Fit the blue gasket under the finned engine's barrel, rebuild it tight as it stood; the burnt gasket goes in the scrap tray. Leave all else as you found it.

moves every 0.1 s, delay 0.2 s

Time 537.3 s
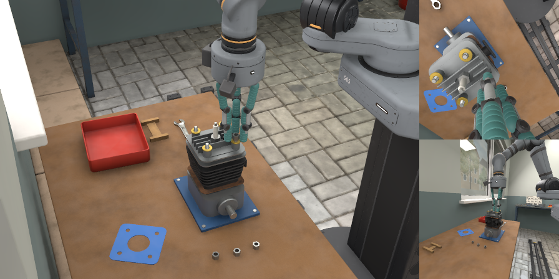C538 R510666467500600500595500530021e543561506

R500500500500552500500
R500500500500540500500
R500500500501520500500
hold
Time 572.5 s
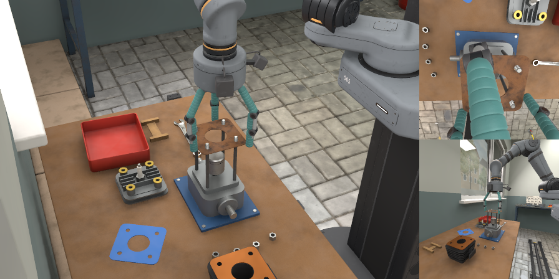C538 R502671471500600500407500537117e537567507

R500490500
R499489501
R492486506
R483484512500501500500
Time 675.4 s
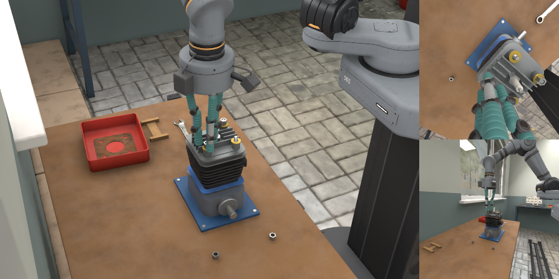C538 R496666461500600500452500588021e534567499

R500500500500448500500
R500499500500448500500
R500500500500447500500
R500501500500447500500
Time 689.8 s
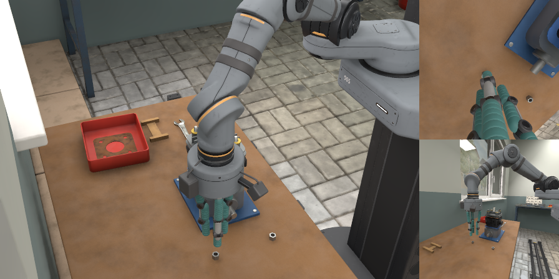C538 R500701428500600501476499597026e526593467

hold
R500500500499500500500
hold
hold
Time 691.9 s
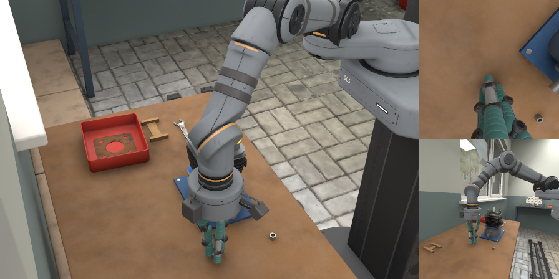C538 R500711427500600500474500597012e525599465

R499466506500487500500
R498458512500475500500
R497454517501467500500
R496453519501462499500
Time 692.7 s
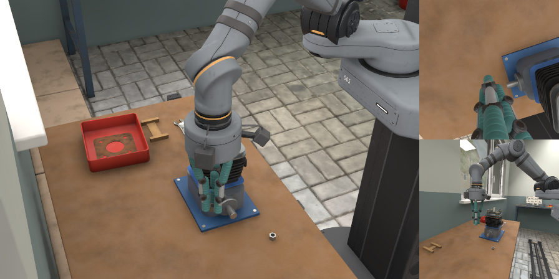C538 R498680437500600499417500555012e530577481

R494460528502459499500
R492467535502458499500
R491476542501459499500
R490483547501459499500
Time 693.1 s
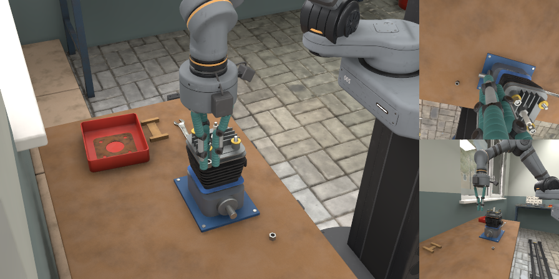C538 R496661448500600499400500497012e533568492

R489490549500459499500
R490497547500462500500
R493512534501472500500
R496524519501484500500
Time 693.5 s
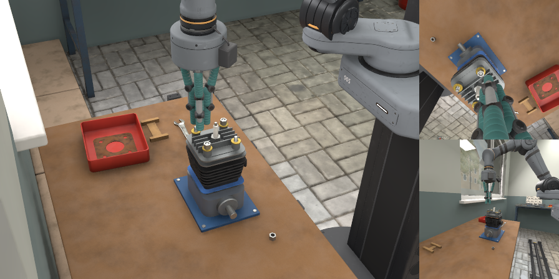C538 R491654468500600499420500440012e535564507

R498524507501493500500
R500516501
R500510501e498504501
R500508501e498505502
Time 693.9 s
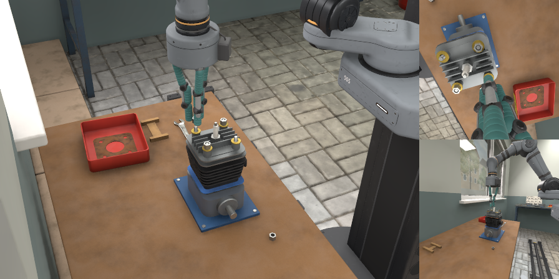C538 R489663475500600500435501424012e532566508

hold
hold
hold
R500501501500522500500
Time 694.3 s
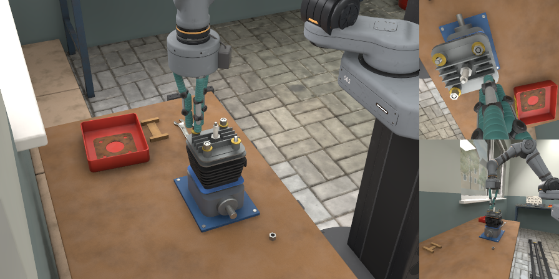C538 R489665475500600500435500424012e532567509

R500501501500544500500
R500501500500551500500
R500501500500552500500
R500501500500552500500
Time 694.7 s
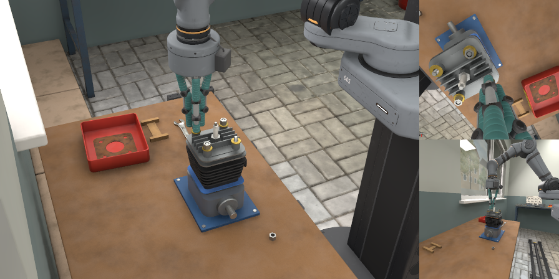C538 R489665475500600500410500457012e532567509

R500501501501552500500
R500501501501552500500
R500501501500552500500
R500501501500552500500
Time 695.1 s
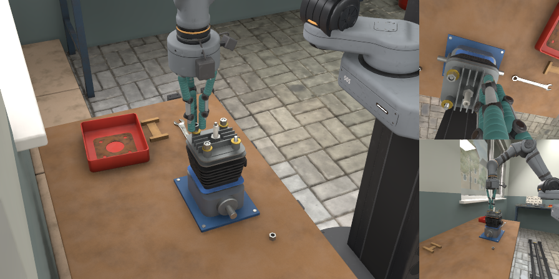C538 R489665475500600500406500533012e532566508

R500501500500552500500
R500501500500552500500e500501501
R500501501500552500500
R500501501500552500500
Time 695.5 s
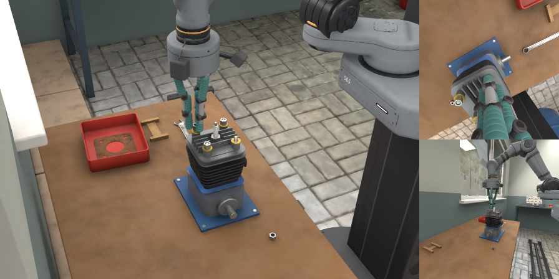C538 R489665475500600500457500590012e532566508

R500501500501551500500
R500501500501551500500
R500501501500552500500
R500501501500552500500
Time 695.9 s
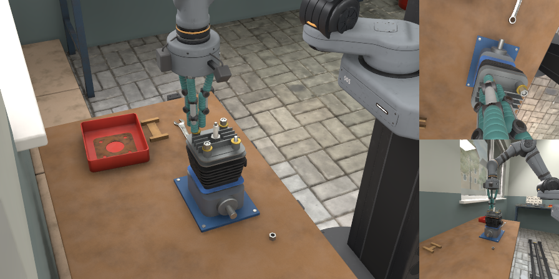C538 R489665475500600500533500594012e532565507

R500500501501552500500
R500500500501552500500
R500500500501551500500e500500500
R500500500500551500500
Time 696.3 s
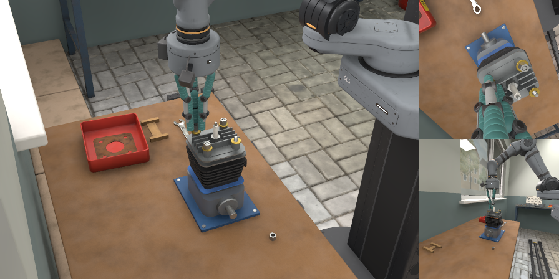C538 R489665475500600500591500542012e532565506

R500500501500551500500
R500500500501552500500
R500500500501548500500
R500500500501530500500
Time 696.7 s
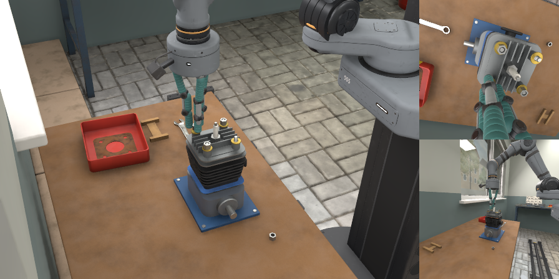C538 R489666476500600499594500466012e532564505

hold
hold
hold
R500500501500500500510
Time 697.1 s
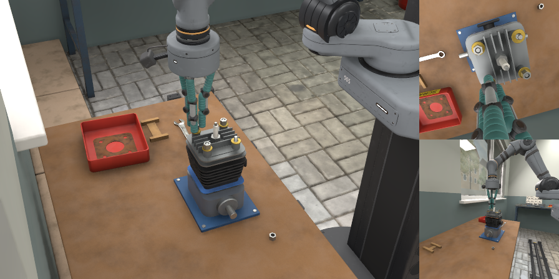C538 R489666475500600500576500435012e532564505

R500500501500500500509
hold
hold
R500500499500488500500
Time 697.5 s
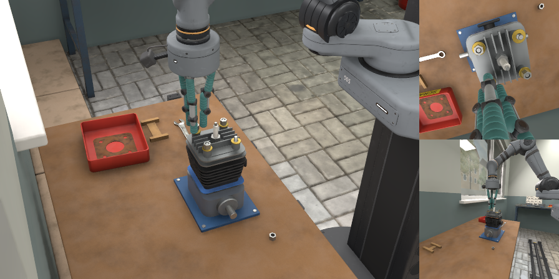C538 R489666476500600500576500435021e532564505

R500500499500467500500
R500500500500452500500
R500500500499448500500
R500500500499447500500
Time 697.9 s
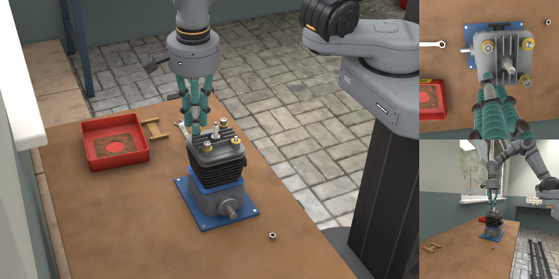C538 R489666476500600500598500482021e532564505

R500500500500447500500
R500500500500447500500
R500500500500447500500
R500500500500447499500
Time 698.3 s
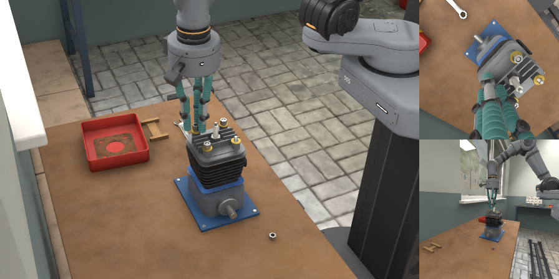C538 R489666476500600500587500550021e532565506

R500500500500447499500
R500501500499448500500
R500500500499448500500
R500500500500447500500e499504504
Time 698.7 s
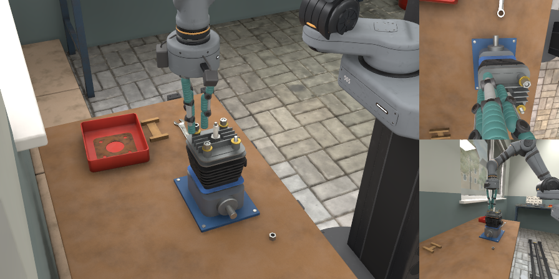C538 R489666475500600500524500597021e532565507

R500500500500447500500
R500500501500447499500
R500500500500447499500
R500500499500447500500
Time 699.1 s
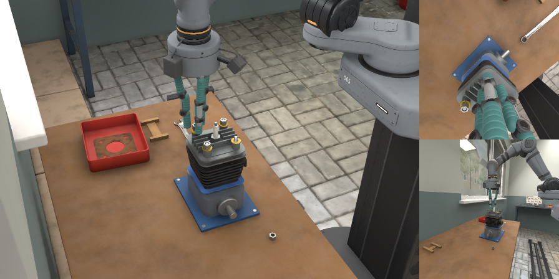C538 R489666476500600500446500584021e532566508

R500500500500448500500
R500500501500448500500
R500500500500447499500
R500500499500447499500
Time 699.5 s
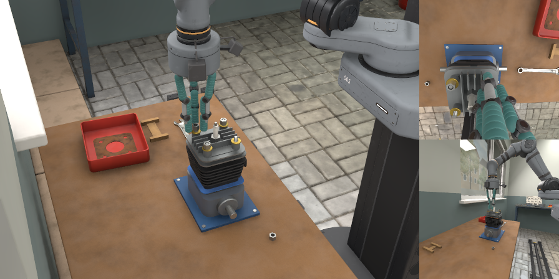C538 R489666476500600500402500520021e532566508

R500500500500447500500
R500500500500447500500
R500500500500447500500
R500500500500447500500
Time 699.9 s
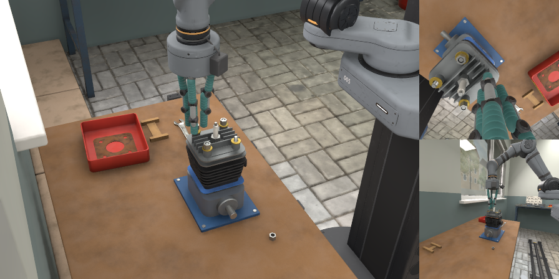C538 R489666476500600500418500443021e532567508

R500500500500447500500
R500500500500460500500
R500500500500481500500
hold
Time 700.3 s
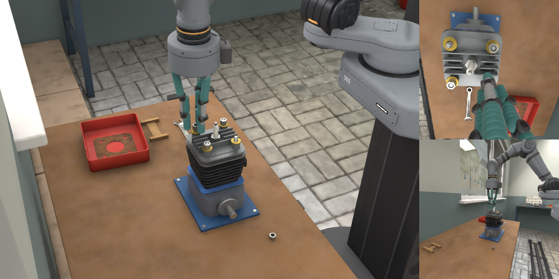C538 R489666476500600500477500403021e532567509

hold
R500500500500500500479
hold
hold
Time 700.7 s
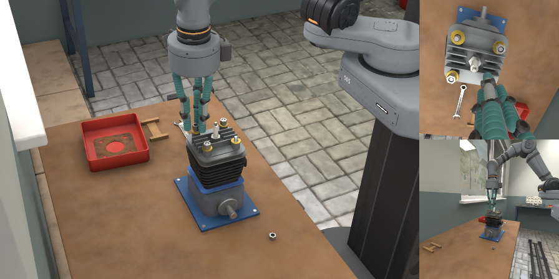C538 R489666476500600500482500402021e532567509

hold
hold
hold
hold
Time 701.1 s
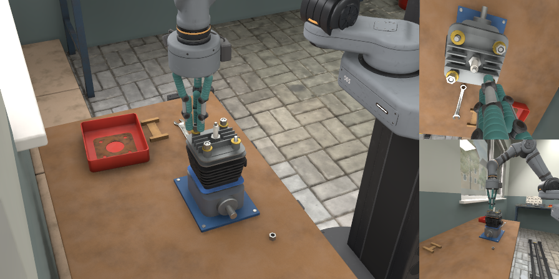C538 R489666475500600500482500402012e532567509

hold
R500500500500513500500
R500500500500534500500
R500500501500548500500e499502501
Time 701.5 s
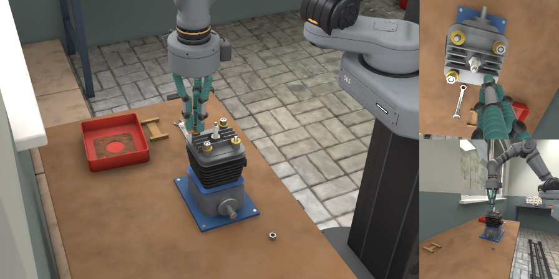C538 R489666475500600500474500403012e532567509

R500500501500552500500
R500500501500553500500
R500500500500553500500
R500500500500553500500
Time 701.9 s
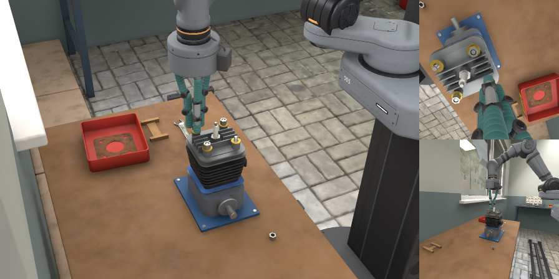C538 R489666475500600500414500448012e532567509

R500500501500553500500
R500500501500552500500
R500500501500552500500
R500500501500553500500
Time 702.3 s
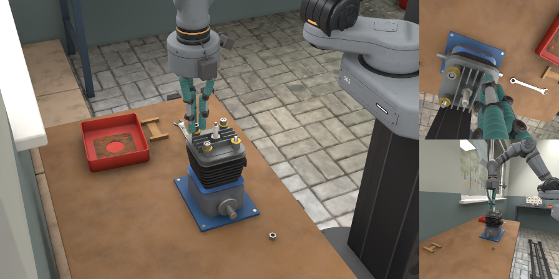C538 R489666475500600500403500526012e532566508

R500500500501553500500e499502500
R500500500501553500500
R500500501500553500500
R500500501500553501500
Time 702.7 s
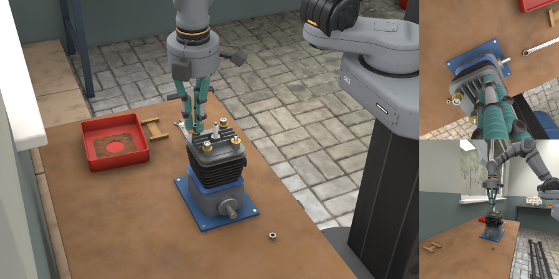C538 R489666475500600500452500587012e532567508

R500500501500553501500
R500500501500553500500
R500500500500553500500
R500500500500552500500
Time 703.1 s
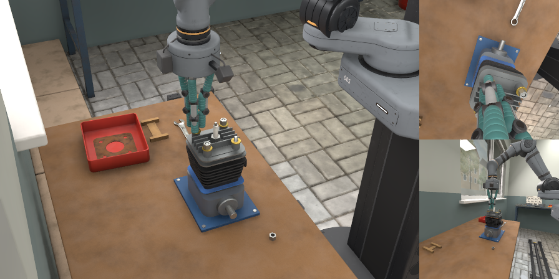C538 R489666475500600500530500595012e532566507

R500500500500552500500
R500500501501553500500
R500500501501553500500
R500500501501553500500
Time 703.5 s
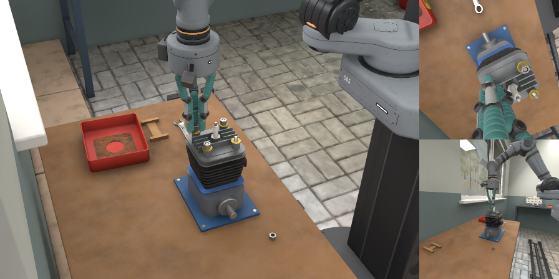C538 R489666475500600500589500545012e532565506

R500500500501553500500
R500500500501553500500e501500500
R500500500500553500500
R500500501500540500500
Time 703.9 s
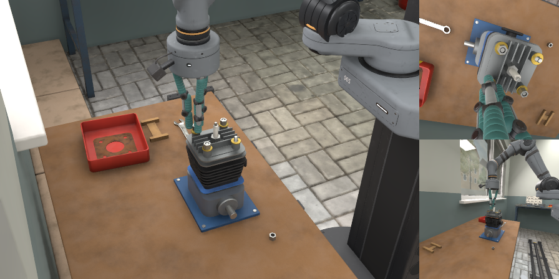C538 R489666475500600500594500466012e532564505

R500500500501519500500
hold
hold
R500500501500500500510
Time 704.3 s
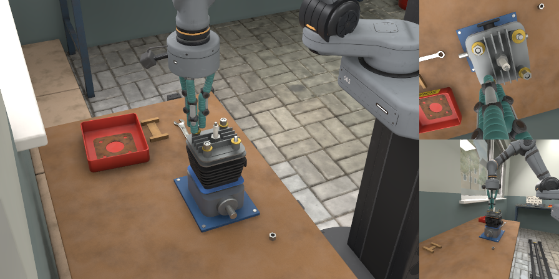C538 R489666475500600500575500434012e532564505

R500500501500500500509
hold
hold
R500500499500496500500
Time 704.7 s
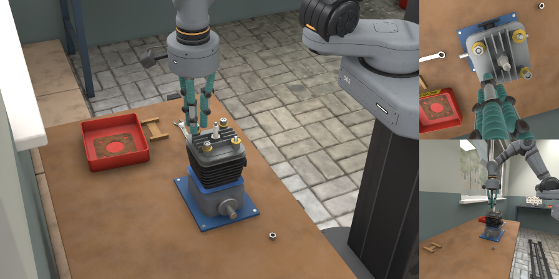C538 R489666476500600500575500434022e532564505

R500500499500477500500
R500500500500458500500
R500500501500449500500
R500500500499447500500
